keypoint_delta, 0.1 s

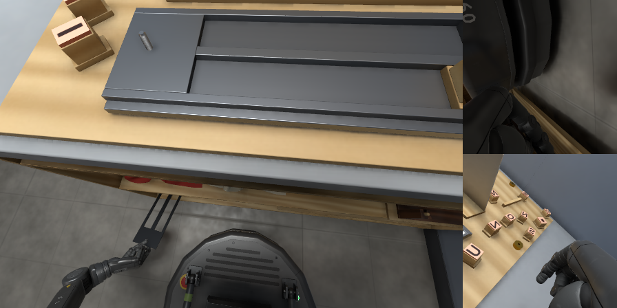R 402 30 60, -4 98 20, -10 -20 97, 25, tips 15 19 125, 15 74 125, 6 43 74, -10 40 66, -22 39 60. L -405 822 -86, 21 55 81, -87 -27 41, 0, tips -3 -56 116, 19 -35 119, 9 -55 127, -10 -43 56, -22 -42 51. Base. Head 7 42. Camera 1006, -5 94 33, 100 6 0

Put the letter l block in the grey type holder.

R500500500501501496500499505t500500500i500499500m500500500r500501499l500500500 L501500499495498503503501499t521481491i499502499m495523486r500500500l500500500
